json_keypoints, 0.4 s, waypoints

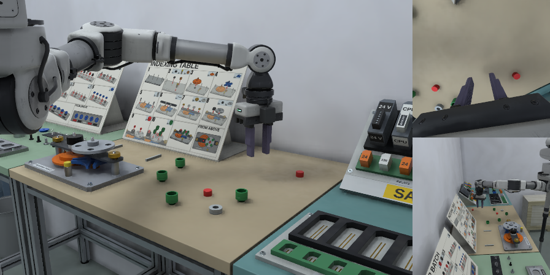R 803 -82 75, 0 0 -100, 93 -38 0, 36. Base. Camera -25 -594 368, 75 61 -26, 63 -78 -2
{"arm": {"points": [802.7, -81.4, 194.6, 776.7, -71.1, 74.6, 828.4, -92.1, 74.6]}, "base": [0.0, 0.0, 0.000]}

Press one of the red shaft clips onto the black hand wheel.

{"arm": {"points": [872.2, -155.4, 166.6, 847.1, -145.1, 46.5, 899.0, -165.6, 46.8]}, "base": [-0.1, 0.0, 0.000]}
